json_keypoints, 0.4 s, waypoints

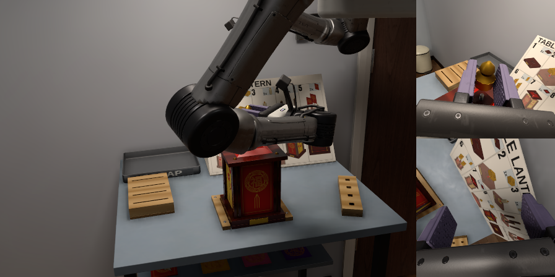R 364 -240 337, 34 -3 -94, 32 -94 14, 94. L 264 41 275, 99 -15 4, -15 -99 0, 27. Base. Camera -89 939 593, 43 -82 -36, -89 -44 -6
{"right": {"points": [322.7, -236.6, 449.5, 345.5, -186.4, 328.6, 381.8, -293.3, 344.8]}, "left": {"points": [145.7, 59.1, 270.0, 260.9, 18.4, 274.5, 267.7, 64.4, 274.5]}, "base": [0.0, 0.0, 0.000]}

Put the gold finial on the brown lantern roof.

{"right": {"points": [322.7, -236.7, 449.6, 345.5, -186.5, 328.7, 381.9, -293.4, 345.0]}, "left": {"points": [142.2, 58.0, 260.5, 259.3, 29.9, 261.1, 262.4, 50.5, 261.1]}}
